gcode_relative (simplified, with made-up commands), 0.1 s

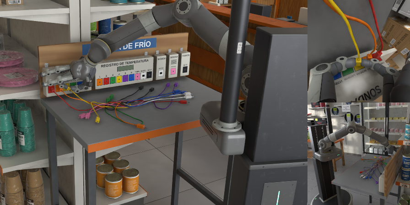R 617 640 52, 33 54 -77, -37 83 42, 9, tips 0 -18 156, 30 127 154, 0 14 158, -30 126 155. Camera -1175 637 687, 91 -20 -36, -20 -98 4

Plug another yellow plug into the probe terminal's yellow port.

G91 G1 X-0.9 Y-0.1 Z-0.2 A0.0 B0.0 C0.0 S0.0
M100 (thumb) 0.0 -8.0 4.5
M100 (middle) 0.0 12.0 8.0
